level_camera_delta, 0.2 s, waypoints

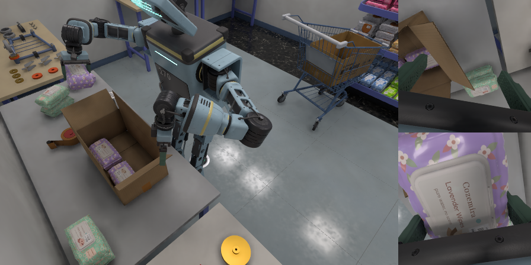R -619 688 1037, -20 96 -18, -81 -27 -52, 98. L -141 706 568, -15 98 -13, 9 -12 -99, 110. Base. Camera 1098, -1 73 68, 100 1 0

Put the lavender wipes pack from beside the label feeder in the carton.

R516482462501482506496 L500500500500500500500 B500500500
